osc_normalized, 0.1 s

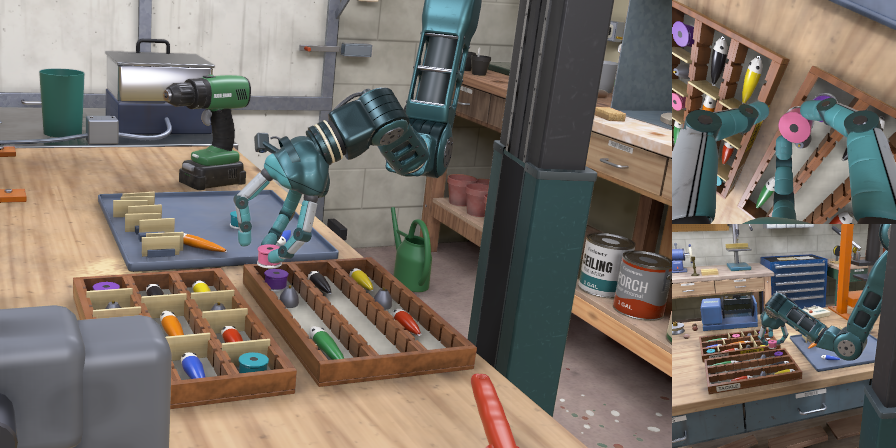R 418 324 83, 39 4 -92, -92 -10 -39, 38, tips 0 -26 152, 24 14 153, -24 14 153. Base. Camera 538 1486 490, -18 -94 -30, -98 16 8

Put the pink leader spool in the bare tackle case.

[-0.053, 0.137, -0.006, 0.005, 0.001, 0.021, 0.69, 0.000, 0.000, 0.000, 0.000, 0.000, 0.000, 0.000, 0.000, 0.000, 0.000, 0.000, 0.000]
